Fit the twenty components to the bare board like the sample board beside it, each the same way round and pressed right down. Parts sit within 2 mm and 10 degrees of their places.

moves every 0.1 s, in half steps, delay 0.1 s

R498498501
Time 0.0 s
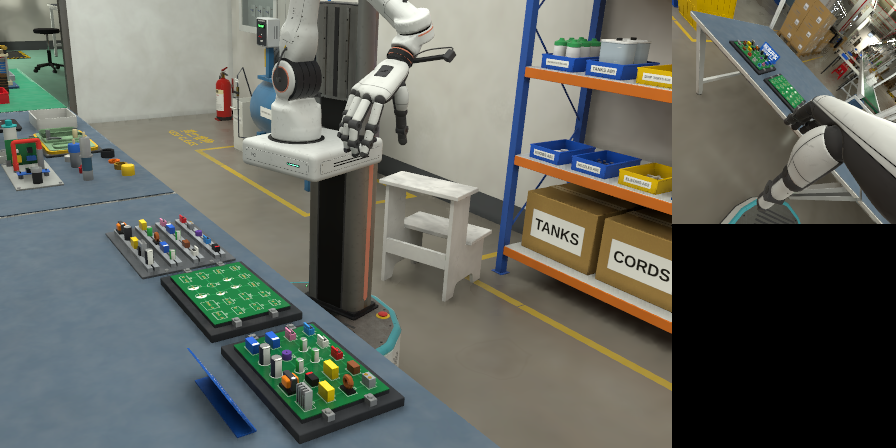C520 R531593644499600500436500423136t521485675i530648677m506649678r482650673l460647646e485483741

Ri499500500m500498500
Ri497500500m500473498r500485502l500497502
Ri494500500m501437479r501441491l502469509
Ri493500499m502422446r502416458l509424494
Rm503444439r503429424l511413454
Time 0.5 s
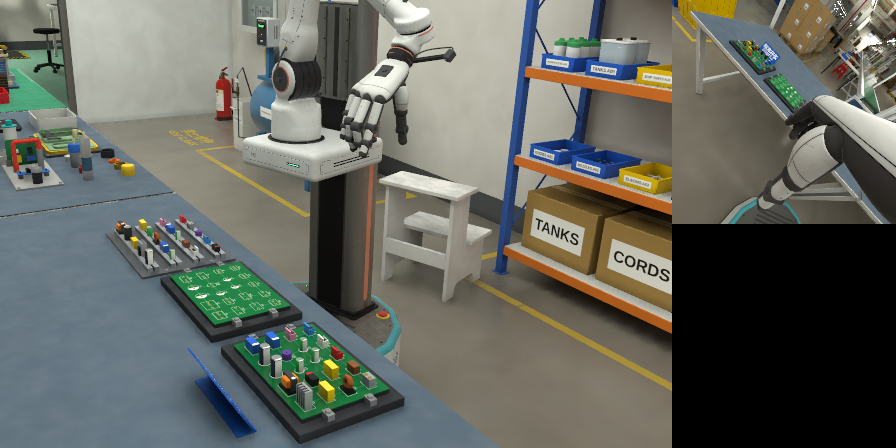C520 R531593644499600500436500423110t521484675i524647677m507585655r483590662l464610655e485483741

Rm502477456r501467433l506445432
Rr501494465l502484451
Rm500498491l499502479
Rm500500494r501500497l501502495
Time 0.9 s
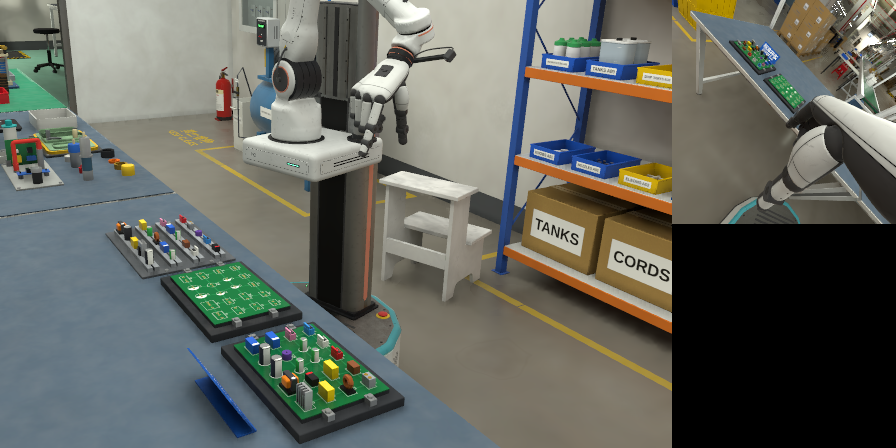C520 R531593644499600500436500423097t521484675i522643678m509562610r485557596l469554589e485483741

Rm500500495r501500498l501501496 B501502500
B503508500
B505516500
Rl500500499 B508524500
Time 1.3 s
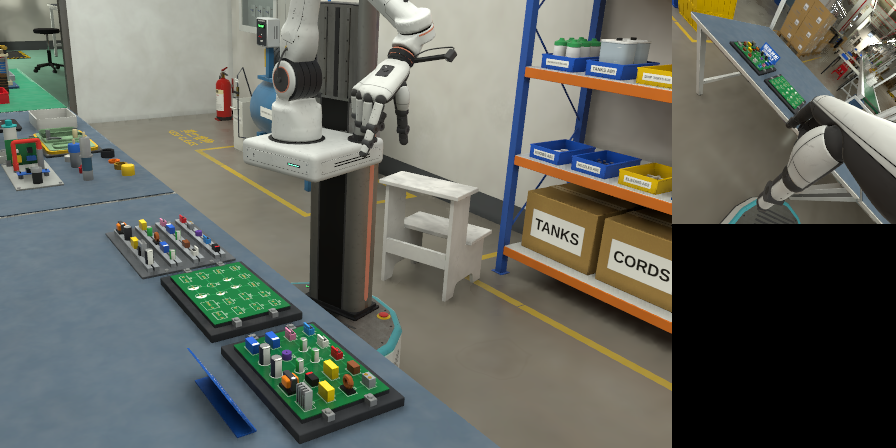C520 R533593641500600500436500423097t521484675i522643678m509562606r486557594l470555585e487483738

B511530500
B514537500
B516544500
B517550500
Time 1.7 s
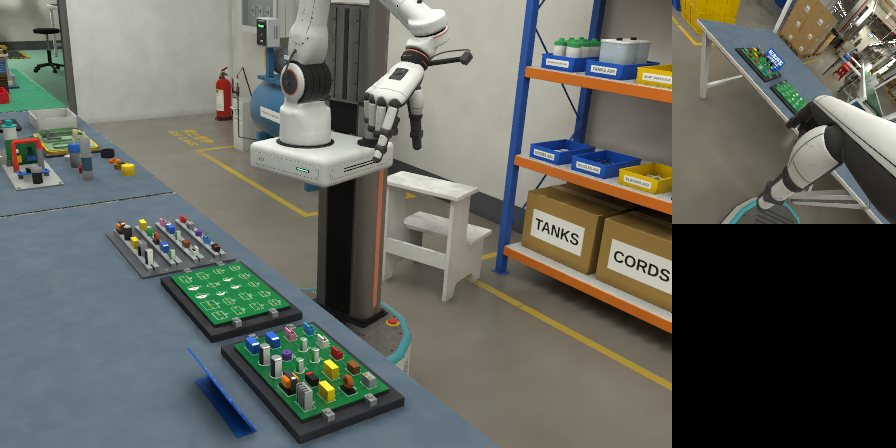C520 R541593627500600500436500423097t521484675i522643678m509562605r486557594l469555585e495483723

B519554500
B520559500
B522563500
B523565500
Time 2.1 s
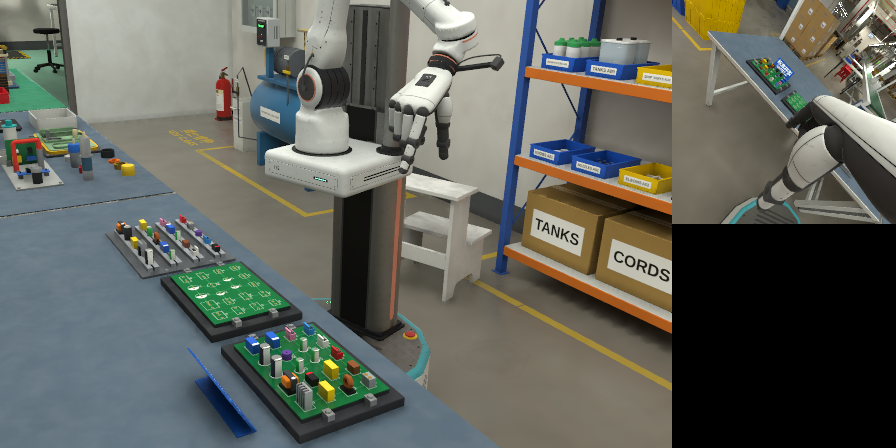C520 R555593604499600500436500423097t521484675i522643678m509562605r486557594l469555585e509483701

B524566500
B524567499
B524568499
B522565500
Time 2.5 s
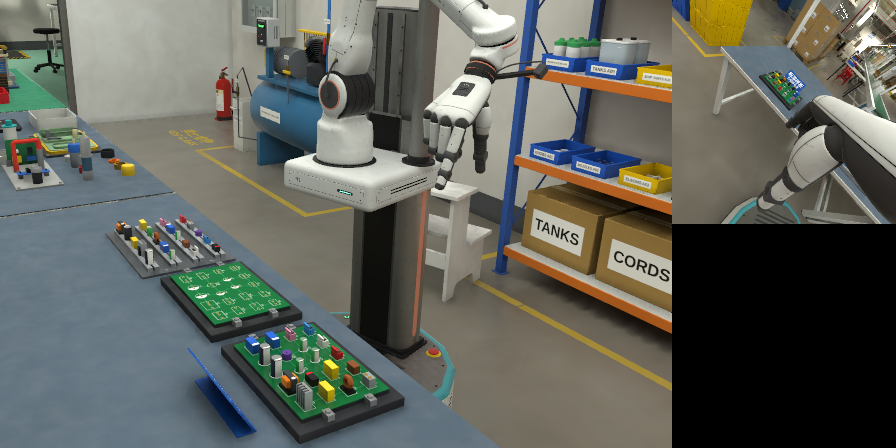C520 R571593577499600500436500423097t521484675i522643678m509562605r486557594l469555585e524483674

B522563500
B521561500
B520557500
B518552500
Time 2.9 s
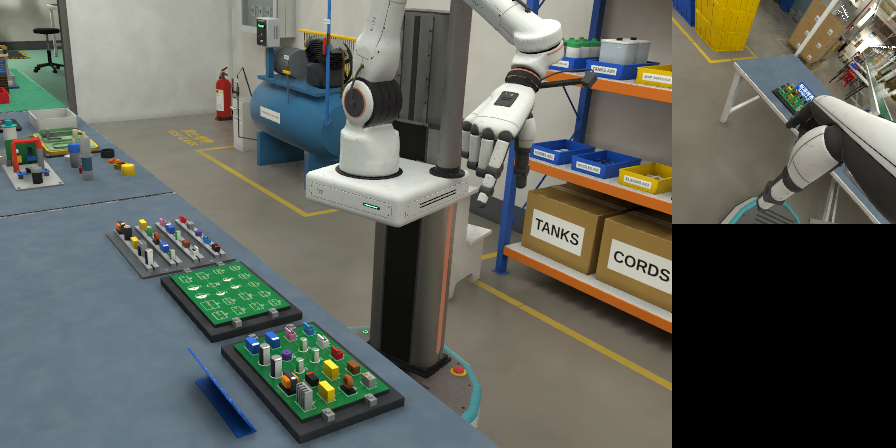C520 R585593553499600501436500423097t521484675i522643678m509562605r486557594l469555585e539483650

B517546500
B515541500
B512535500
B509527500
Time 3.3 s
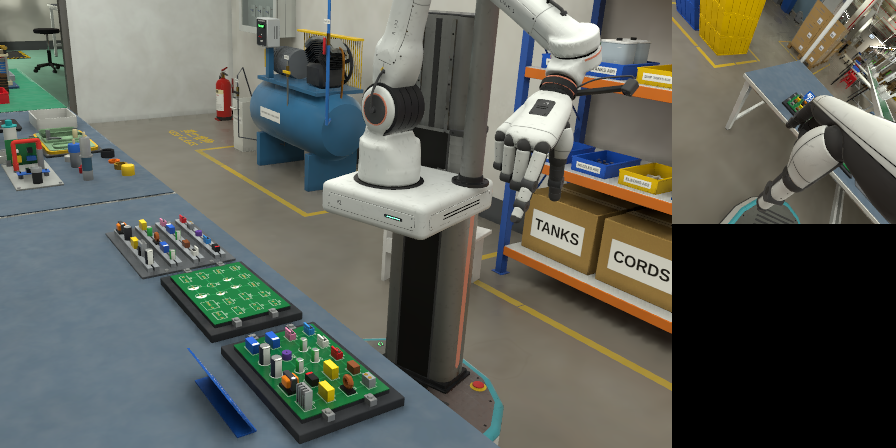C520 R595593536499600501436500423097t521484675i522643678m509562605r486557594l469555585e549483633

B507520500
B504512500
hold
hold
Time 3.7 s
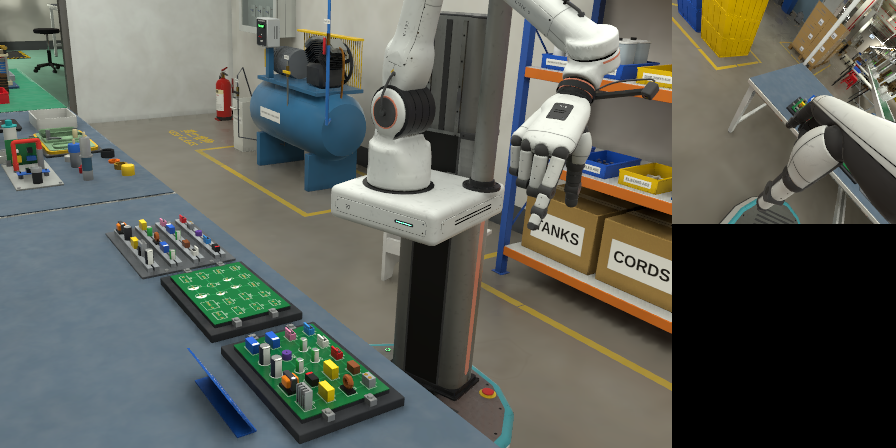C520 R598593531499600501436500423097t521484675i522643678m509562605r486557594l469555585e552483628

hold
hold
hold
R498502501
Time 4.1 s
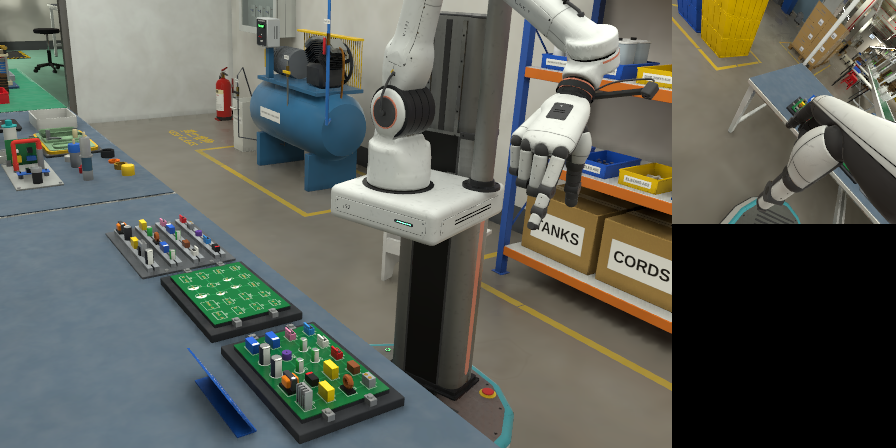C520 R598593531499600500436500423097t521484675i522643678m509562605r486557594l469555585e552483628

R498512501e500514500
R498528501e500532500
R498542501e502542499
R498548501e502542496
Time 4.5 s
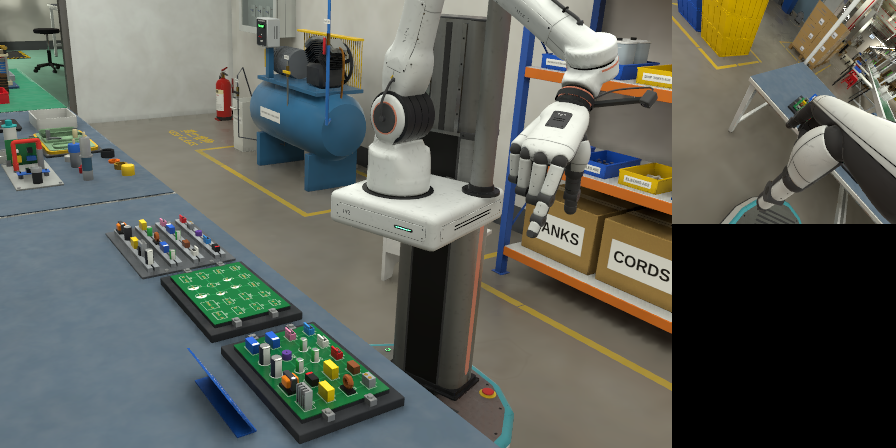C520 R598599531499600500436500423097t521484675i522643678m509562605r486557594l469555585e552489628

R498548501e502542496
R498542501e502542499
R497542502e500542500
R497540502e500542500
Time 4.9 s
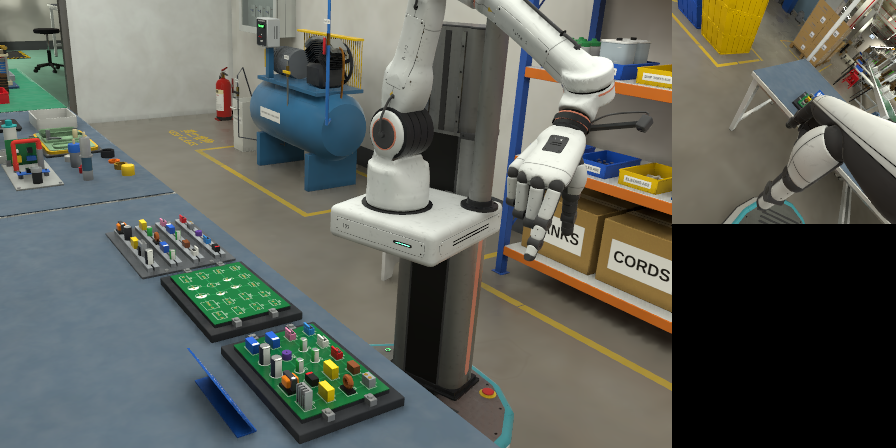C520 R598609531499600500436500423097t521484675i522643678m509562605r486557594l469555585e552498628

R498540501e502542499
R498538501e502542499
R498538501e500542500
R498540501e500542500
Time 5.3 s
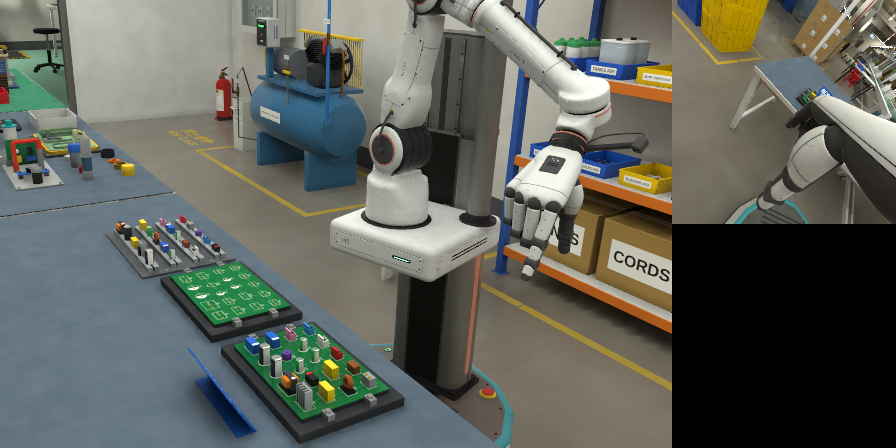C520 R598618531499600500436500423097t521484675i522643678m509562605r486557594l469555585e552507628

R498540501e500542500
R499532503e498542501
R499516503e498530504
hold
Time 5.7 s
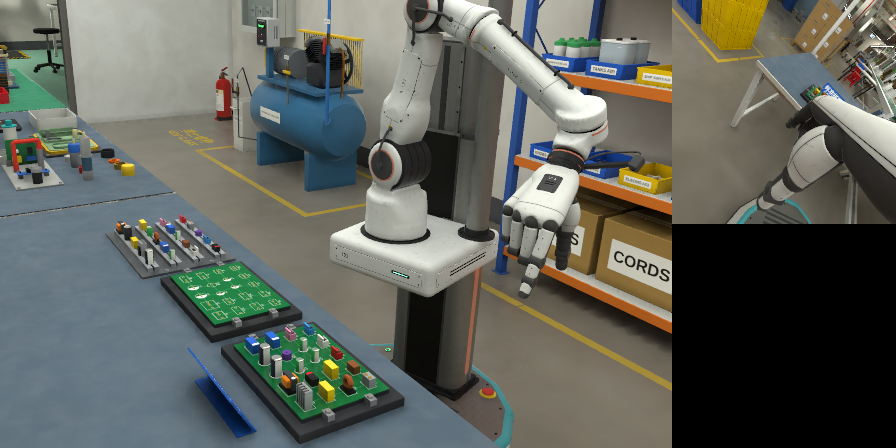C520 R598625531499600500436500423097t521484675i522643678m509562605r486557594l469555585e552515628

hold
hold
hold
hold
R494496501t500505501i499497500
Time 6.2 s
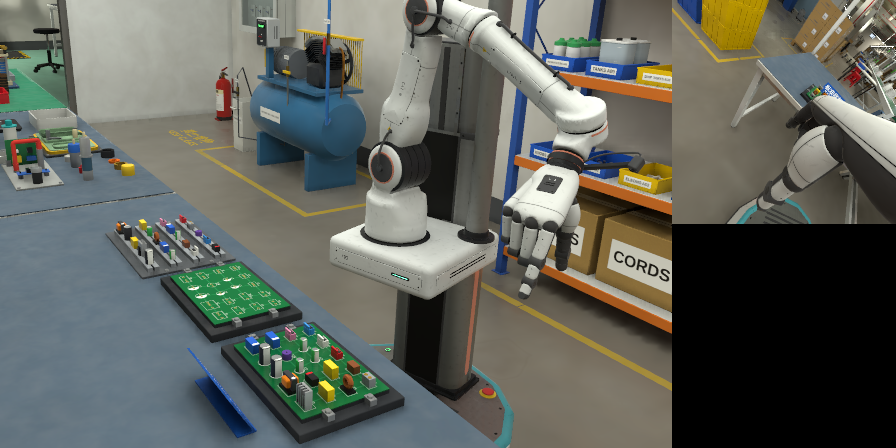C520 R598625531499600500436500423097t521484675i522643678m509562605r486557594l469555585e552516628

R487492505t500510501i499491500
R472488516500498500500t500514501i500492500
R455486526t500513500i500494498
R433490536500496500500t500512500i500493499
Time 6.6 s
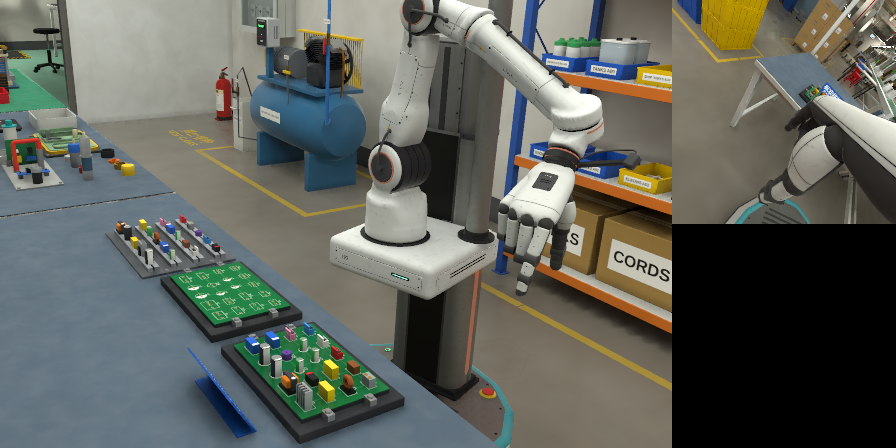C520 R594623533499600500437500423080t522497677i521633679m509562605r486557594l469555585e547515633

R415496544500494500500t500513500i500489500
R409498547498494501500t500513500i500487500
R408498548498494501500t500512500i500488500
R405500552501496502500t500510499i500489495
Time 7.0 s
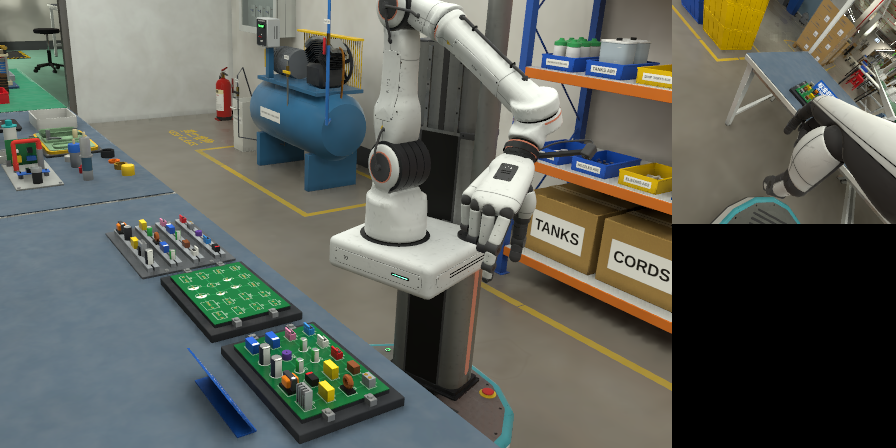C520 R576622542500600500440500420057t522512677i521620678m509562605r486557594l469555585e534515650

R405500552501496502500t500509494i500488487
R406498549499494503500t500510487i502488480
R413498545t500508486i502489484
R445498529501498502500t500503491i502490491
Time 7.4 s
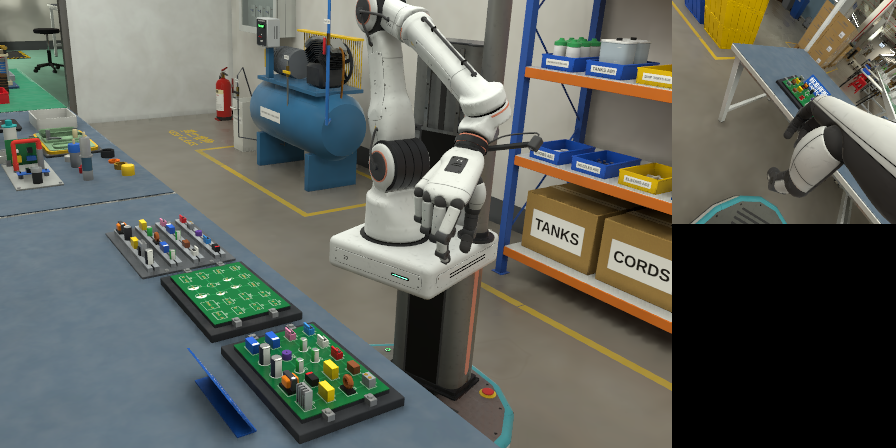C520 R556622553500600499444500417035t522526668i523603661m509562605r486557594l469555585e525521672

R482498508t501505490i501489498
Rt502510493i501495500
Rt502512494i501495500
Rt501509498
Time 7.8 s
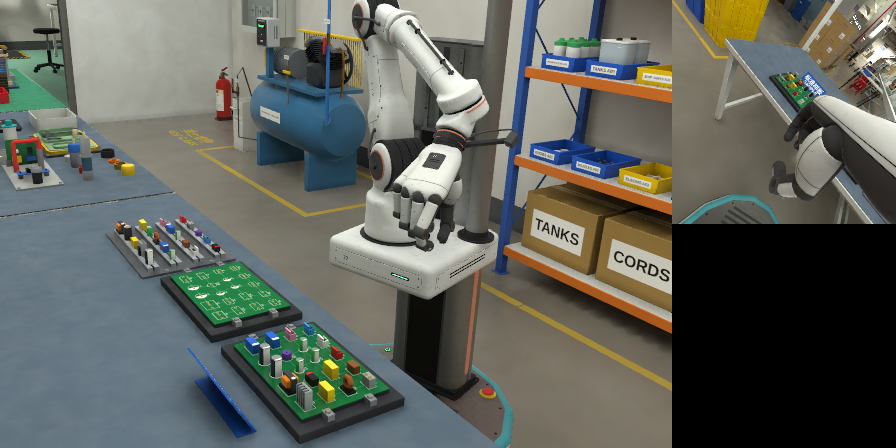C520 R551622555500600500444500417022t523535656i524593657m509562605r486557594l469555585e525522674

Rt501506499
Rt500497499i500496499
Rt501505497i502489496m500500497r500501497l501501497
R497500499t500501500i499500500m500500501r500501500l501500500
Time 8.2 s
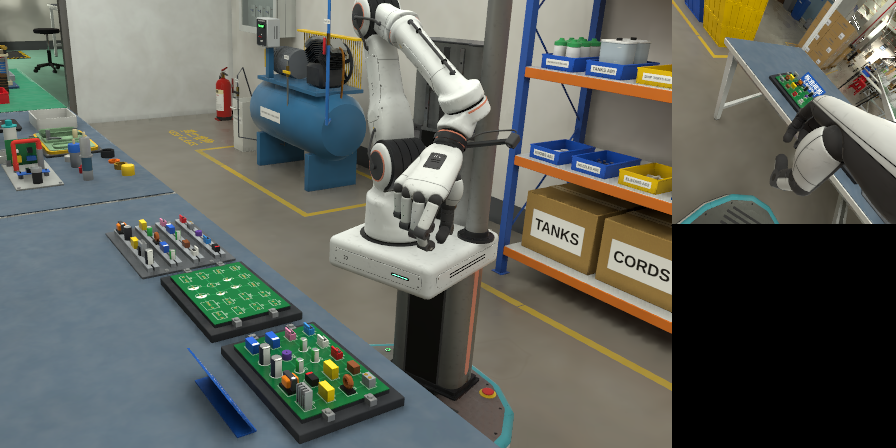C520 R552622555499600500444500417014t524540654i525589656m509562605r486557594l469555585e525522674

R493500499t500507499i500497499m500500499r500500499l501500499
R482498492t500500502i499506502m500500502r500500502l500499501
R462498482498498501500l500500501
R440498475498496501500i499504501
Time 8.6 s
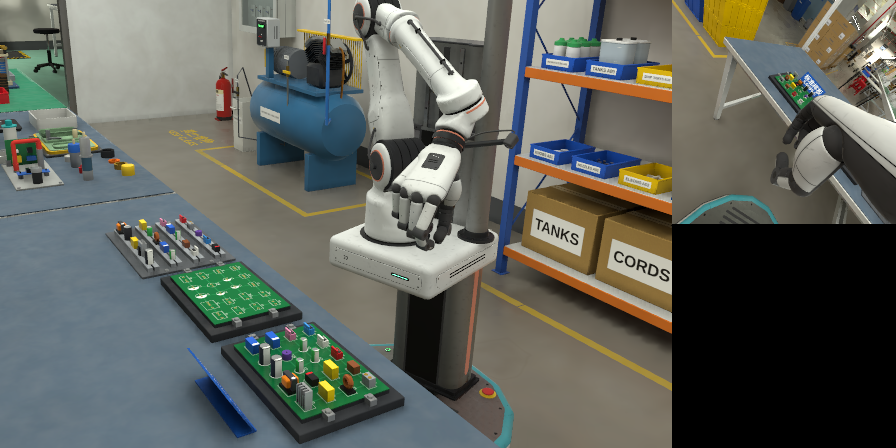C520 R549622554500600500444500417009t524545654i525588656m509562605r486557593l470555584e528522675

R417500471498496501500
R403498470498496501500
R392498476499496503500
R390496489498496504500
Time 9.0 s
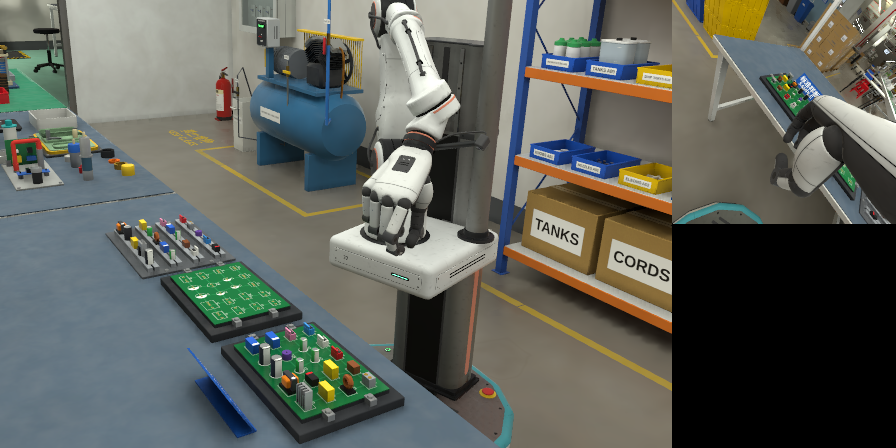C520 R531622547500600501448501415012t524543655i525590656m509562605r486557594l470556585e541521674

R389496499497496502500
R392496508498496504500
R398498519498496504500
R404498525498496504500
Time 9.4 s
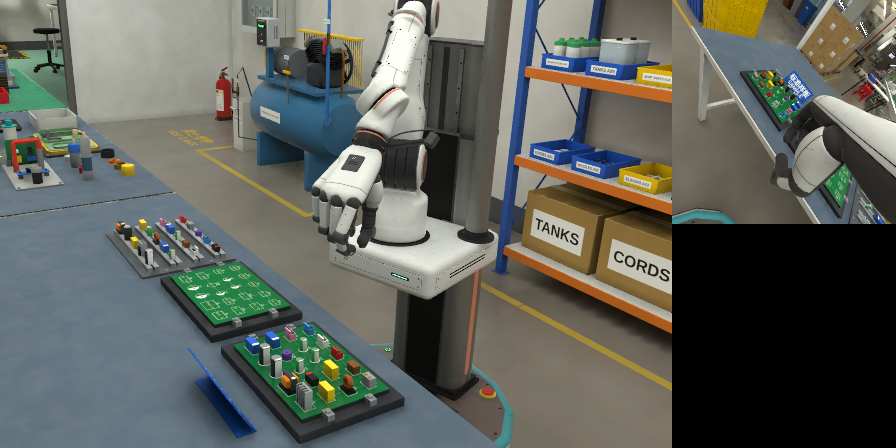C520 R509622547500600500451500413012t524543655i525590656m509562605r486557594l470556585e552520669

R409498531498496504500
R414498535498496504500
R414498542499496503500
R413500549500496504500
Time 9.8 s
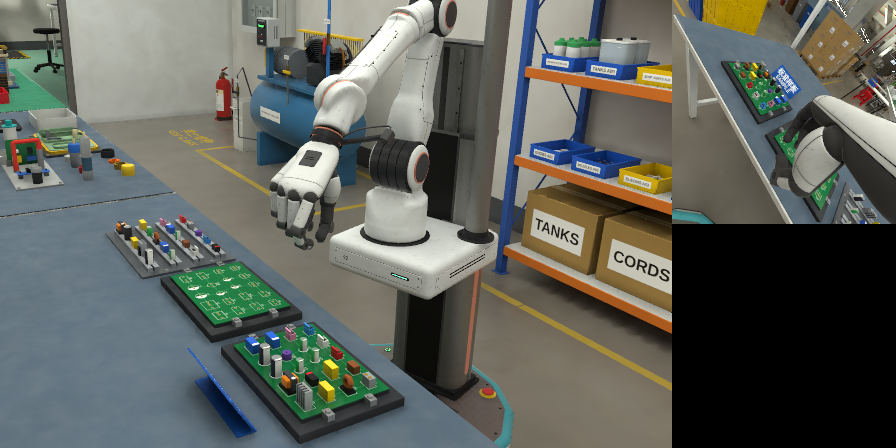C520 R490622554500600498454499411012t524543655i525590656m509562605r486557594l470556585e559519662

R413500557500496504500
R414500563501496502500
R415500569501494502500
R417502572502494503500
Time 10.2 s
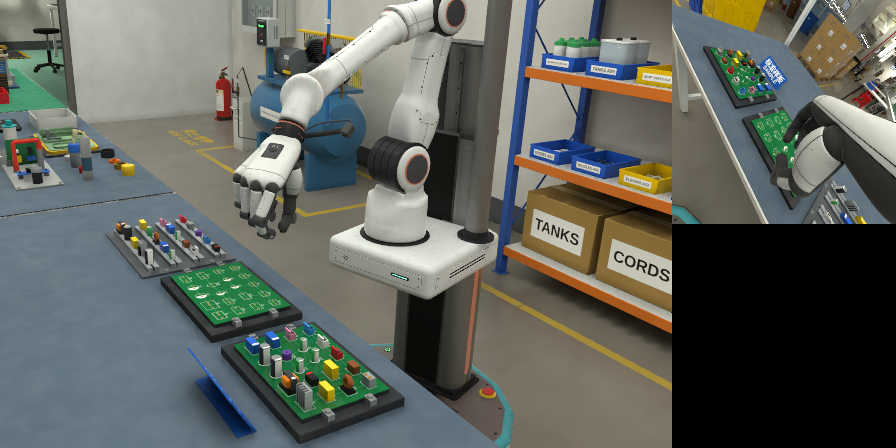C520 R471622566500600498457498410012t524543655i525590656m509562605r486557594l470556585e559517651

R422500574502494503500
R424500577503494501500
R425500582503496501500
R429502582503496501500
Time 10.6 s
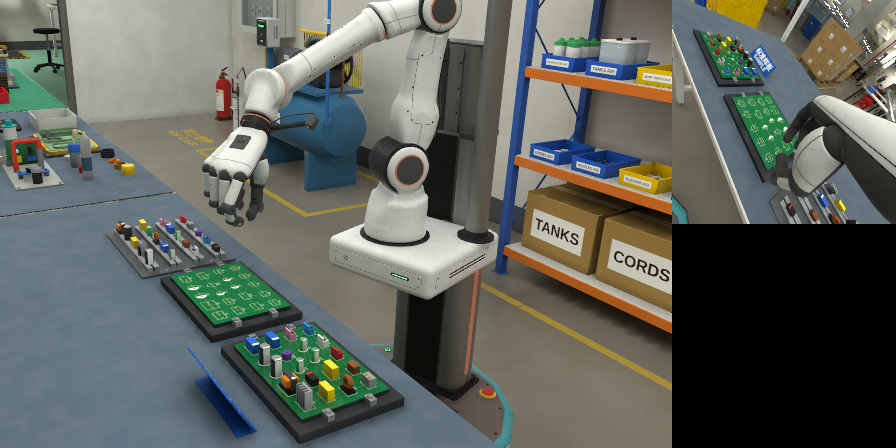C520 R454621582499600496461496408012t524543655i525590656m509562605r486557594l470556585e551515643

R431502585503494501500
R434502586503494501500
R435500588504494500500
R438500588504494500500
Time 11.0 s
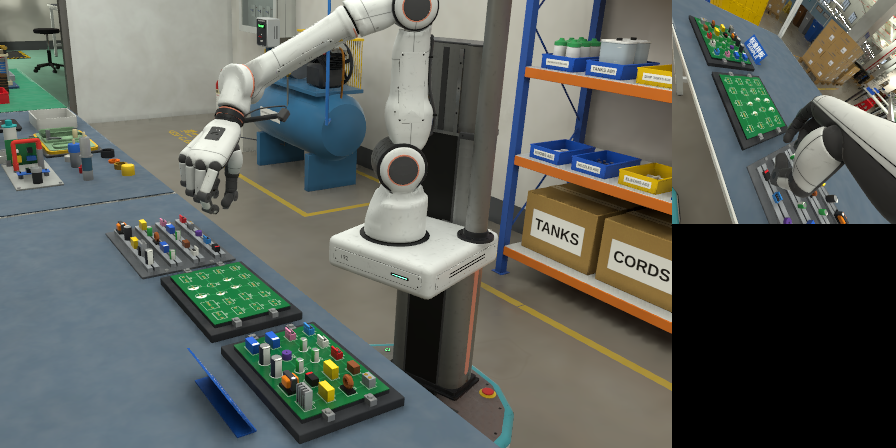C520 R439622600499600496465496407012t524543655i525590656m509562605r486557594l470556585e538514640

R443502585503494501500
R448502578503496501500
R459500565503496501500
R472500544
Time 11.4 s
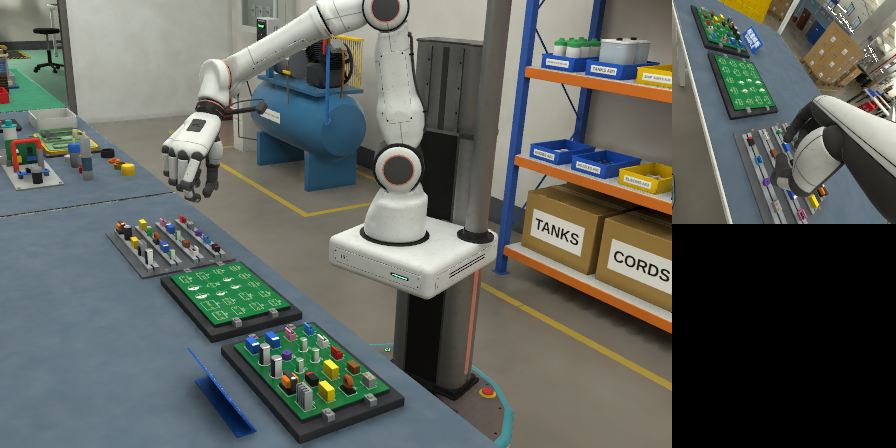C520 R426622618499600496468496405012t524543655i525590656m509562605r486557594l470556585e525515642

R484500525
R494500510
hold
hold
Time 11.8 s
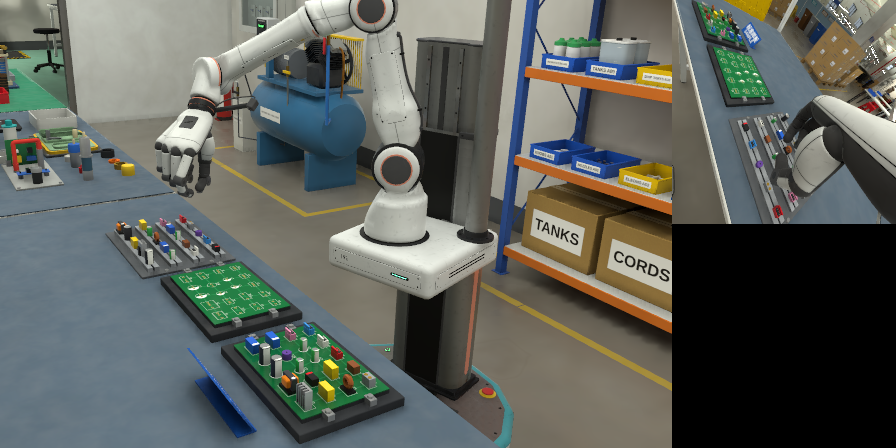C520 R423622623499600496469496405012t524543655i525590656m509562605r486557594l470556585e522516643

hold
hold
hold
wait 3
R503508505501498497500
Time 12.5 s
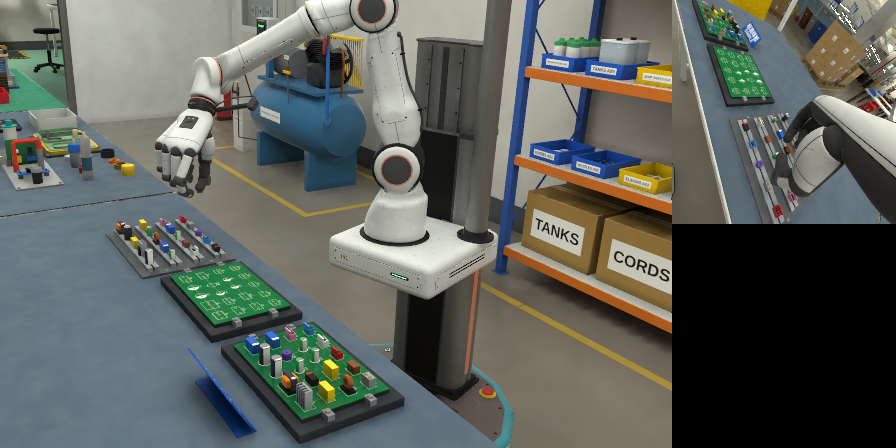C520 R423622622499600497469497405012t524543655i525590656m509562605r486557594l470556585e523516643

R504518511502498496500
R503530510502500496500
R503538505
R504544502
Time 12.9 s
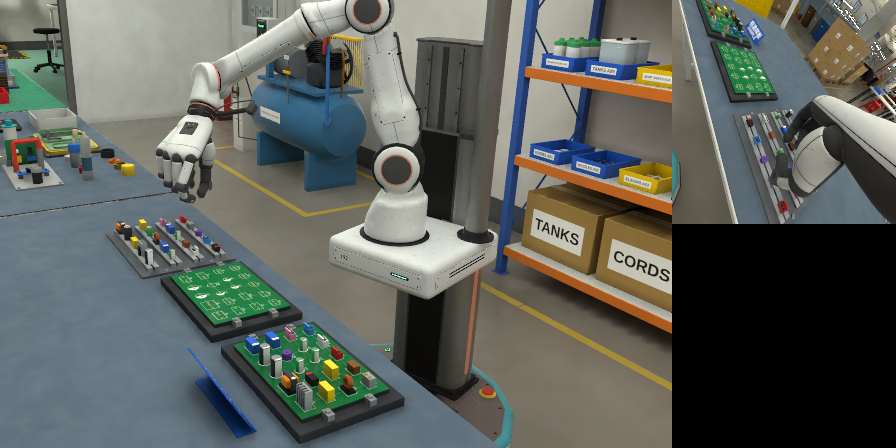C520 R424628624501600498470499405012t524543655i525590656m509562605r486557594l470556585e519517644

R503544501500500500500
R500538500
R500532500
R502522499
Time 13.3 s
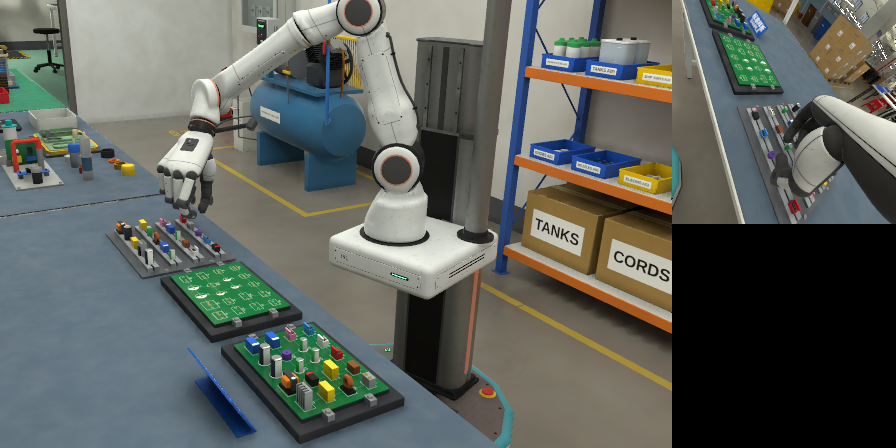C520 R424637624502600498470499405012t524543655i525590656m509562605r486557594l470556585e515518645

R503514501
R501508502
R500504500
hold
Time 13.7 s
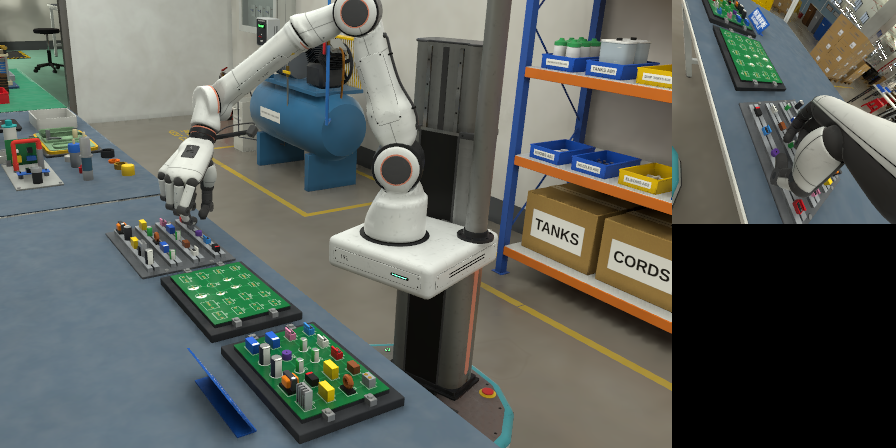C520 R424639625501600498470499405012t524543655i525590656m509562605r486557594l470556585e514518645

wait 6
R503498501
hold
R502498499
hold
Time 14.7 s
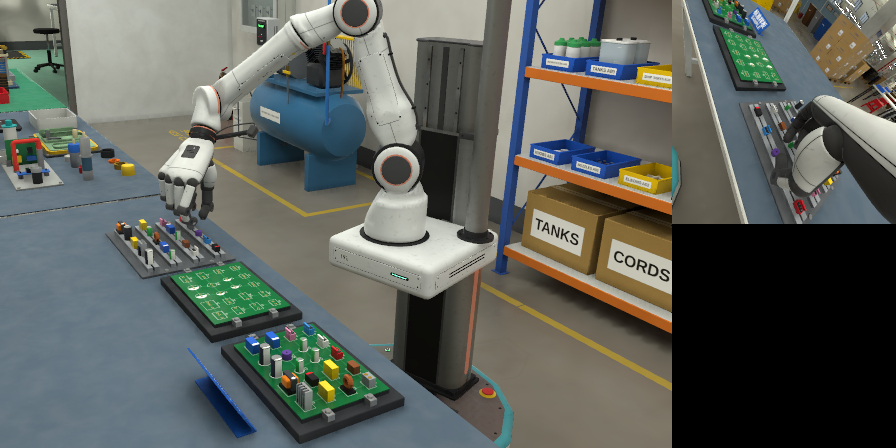C520 R424639625501600498470499405012t524543655i525590656m509562605r486557594l470556585e514518645

hold
R500516500
R499532498
R502538499
R502532499500500500500
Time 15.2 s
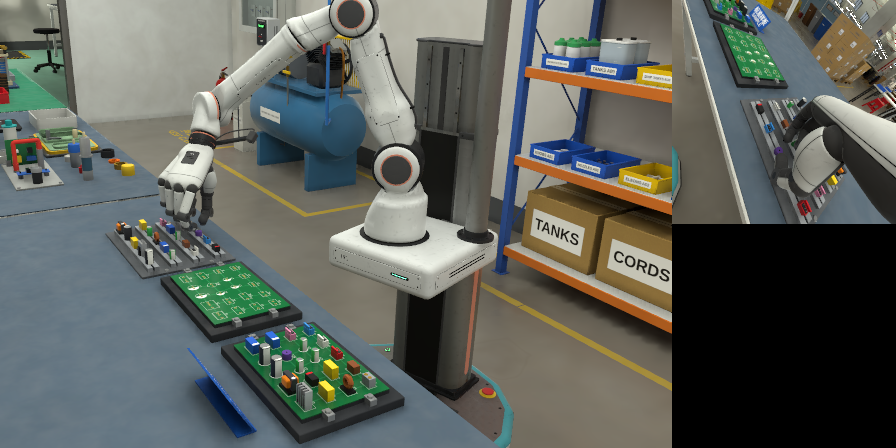C520 R424644624502600498470499405012t524543655i525590656m509562605r486557594l470556585e511519645

R502518499
R500506500
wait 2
Rt500507500i501495501
hold
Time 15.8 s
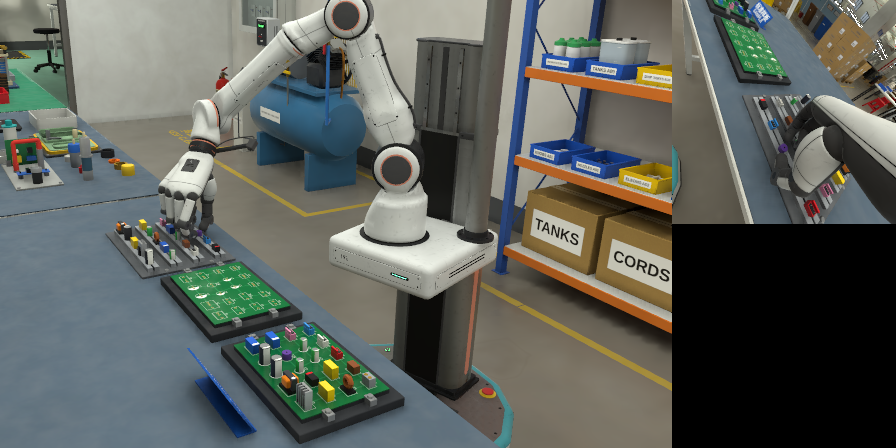C520 R424647624502600498470499405011t524543655i525590656m509562605r486557594l470556585e509520646

Ri501495500
Ri500494500
Ri500494500
Rt500497499i500499499
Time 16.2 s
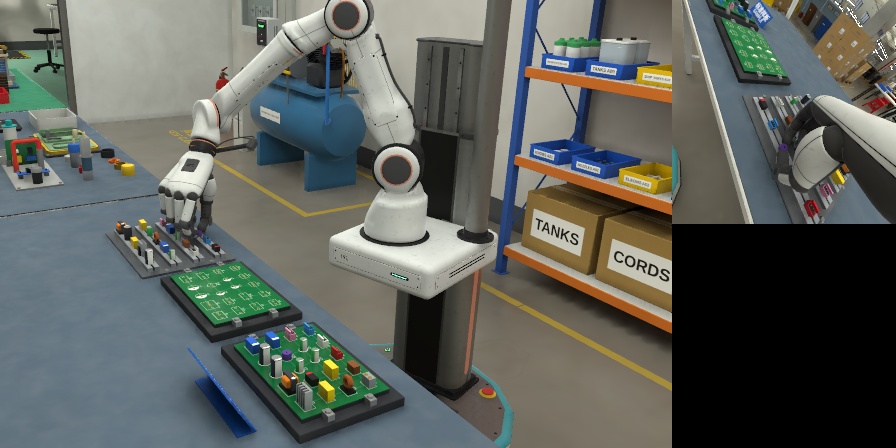C520 R424647624502600498470499405002t524550655i525584657m509562605r486557594l470556585e509520646

Rt501503497i501496497m500500498r500500498l500500498
Rt501510495i502492494m500499495r500500496l501500496
Rt501513494i502489494r500500496
Rm500500495r500500496l501501496
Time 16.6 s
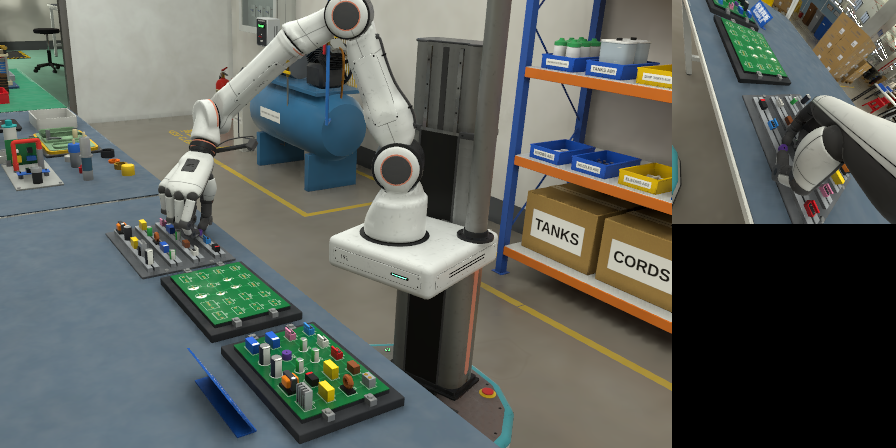C520 R424647624502600498470499405000t525550653i526582655m509561602r486557591l470556582e509520646

Rt502512495i502488495m500500495r500500496l501501496
Rr499500496
Rm500500496r499501496l500501497
Rt502512495m500500496r500501496l500501497
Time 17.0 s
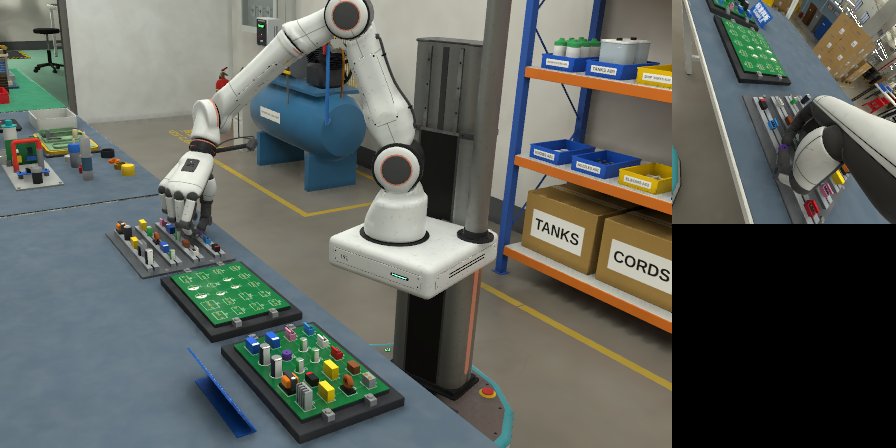C520 R424647624502600498470499405000t524551653i526582656m509561596r486557586l470557578e509520646

hold
R502496499m500501496r500501496l500501497
R502490499
R503480494
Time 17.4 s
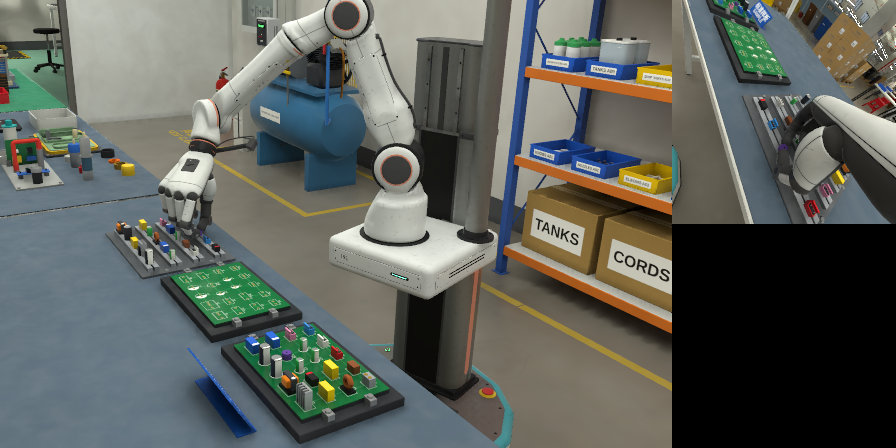C520 R424647624502600498470499405000t524551653i526582656m509562592r486558582l469558574e510520645

R505470485m500502498r499502498l500501498
R511470466
R518480442
R524490420
